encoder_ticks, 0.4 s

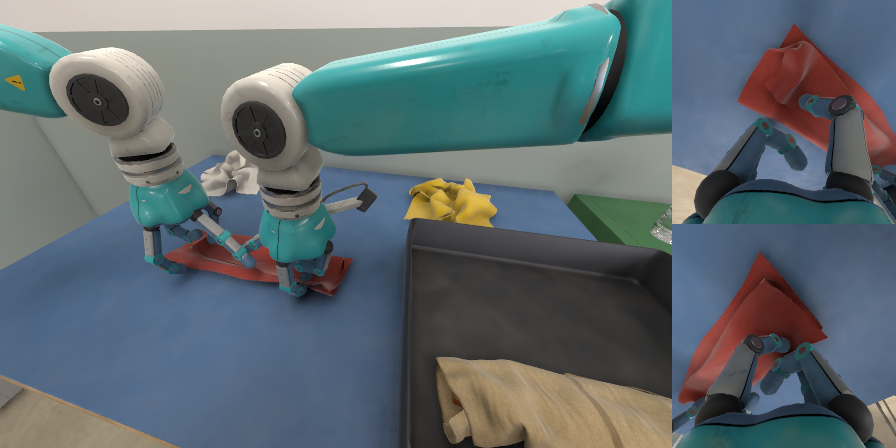R joints 74 -3 -80 67 66 -80 -84, 388 106 15, 9 0 -100, -98 18 -8, 0, tips 0 -1 118, -18 0 79, 0 12 124, -101 0 103. L joints 56 63 -75 113 -112 72 55, 401 277 25, 7 0 -100, 98 -18 7, 48, tips 0 30 123, -17 0 79, 0 -31 123, -98 0 106. Torso joints 467. Base. Head 11 35. Camera 162 18 277, 80 16 -58, 20 -98 0
2892,2017,1134,2812,2797,1137,1093,0,0,-1,118,-18,0,79,0,12,124,-101,0,103,2685,2762,1192,3339,770,2867,2670,48,0,30,123,-17,0,79,0,-31,123,-98,0,106,467,0,0,2048,2178,2451

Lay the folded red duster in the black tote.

2892,2017,1134,2812,2797,1138,1093,0,0,1,117,-18,0,79,0,9,124,-101,0,103,2688,2740,1189,3298,802,2877,2641,49,0,31,123,-17,0,79,0,-31,123,-98,0,107,467,0,0,2048,2178,2452
